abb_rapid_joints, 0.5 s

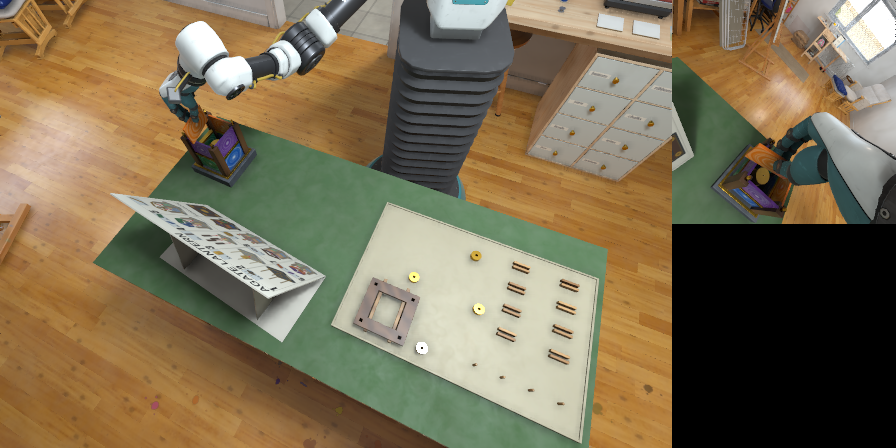R joints 44 45 71 -6 -110 66, 424 -658 250, -5 -2 -100, -17 -99 3, 0, tips 15 40 125, 24 55 126, 7 55 125, -10 43 56, -22 42 51. Torso joints 352. Base. Camera 983 -212 823, -46 -9 -88, -12 99 -4
MoveAbsJ [44.3,44.7,70.8,-6.2,-109.9,66.0], vmax, fine, tool0;
g_MoveTo 0.3;
Set_thumb [14.7,39.9,124.9];
Set_index [23.8,55.2,125.6];
Set_middle [7.2,55.2,125.5];
Set_ring [-9.9,42.8,56.0];
Set_little [-21.8,41.7,50.9];
Set_torso [352.1];
Set_base [0.0,0.0,0.0];

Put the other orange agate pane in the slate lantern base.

MoveAbsJ [34.1,53.6,69.4,3.5,-107.7,76.3], vmax, fine, tool0;
g_MoveTo 0.0;
Set_thumb [15.8,53.7,120.1];
Set_index [22.2,49.5,123.0];
Set_middle [6.2,47.6,121.7];
Set_ring [-10.0,43.1,55.9];
Set_little [-21.4,41.7,50.8];
